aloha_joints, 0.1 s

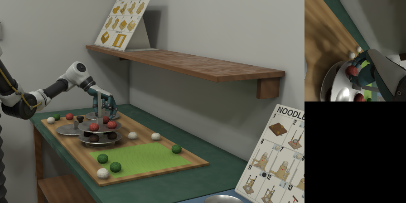R joints 32 -7 74 -47 -90 34, 530 -296 109, -28 -27 -92, 70 -71 0, 27, tips 15 25 124, 24 68 125, 7 67 125, -10 42 58, -22 41 52. Torso joints 388. Base. Camera -818 -1224 540, 86 45 -22, 47 -89 1
[0.550, -0.116, 1.284, -0.814, -1.579, 0.596, 0.28, 0.015, 0.025, 0.124, 0.024, 0.068, 0.125, 0.007, 0.067, 0.125, -0.010, 0.042, 0.058, -0.022, 0.041, 0.052, 0.388, 0.000, 0.000, 0.000]

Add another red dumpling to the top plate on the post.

[0.553, -0.116, 1.284, -0.814, -1.580, 0.594, 0.29, 0.015, 0.024, 0.124, 0.024, 0.069, 0.125, 0.007, 0.068, 0.125, -0.010, 0.043, 0.057, -0.021, 0.041, 0.053, 0.388, 0.000, 0.000, 0.000]
